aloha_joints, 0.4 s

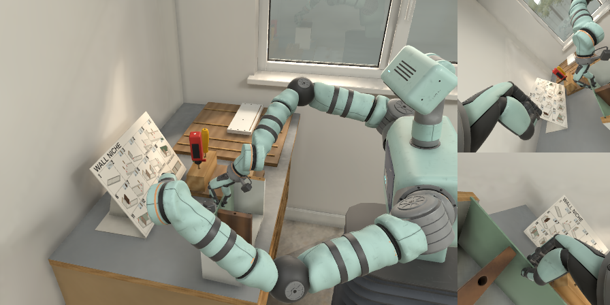R joints 110 28 -102 85 85 -70 111, 576 30 161, 3 0 -100, 100 3 3, 0, tips 14 26 104, 21 38 104, 5 38 104. L joints 67 42 9 67 119 -114 -3, 618 270 356, 21 -36 -91, -45 79 -42, 0, tips 18 -37 67, 14 -40 105, 5 -37 63. Torso joints 242. Base. Camera 303 909 912, 22 -82 -52, -97 -25 -2
[1.177, 0.725, 0.157, 1.177, 2.071, -1.998, -0.055, 0.00, 0.018, -0.037, 0.067, 0.014, -0.040, 0.105, 0.005, -0.037, 0.063, 1.927, 0.487, -1.779, 1.481, 1.490, -1.226, 1.936, 0.00, 0.014, 0.026, 0.104, 0.021, 0.038, 0.104, 0.005, 0.038, 0.104, 0.242, 0.000, 0.000, 0.000]

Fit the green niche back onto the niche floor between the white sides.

[1.177, 0.726, 0.157, 1.179, 2.071, -1.999, -0.054, 0.00, 0.018, -0.037, 0.067, 0.014, -0.040, 0.105, 0.005, -0.036, 0.064, 1.927, 0.487, -1.779, 1.484, 1.487, -1.225, 1.939, 0.12, 0.013, 0.020, 0.104, 0.021, 0.049, 0.105, 0.005, 0.047, 0.104, 0.242, 0.000, 0.000, 0.000]
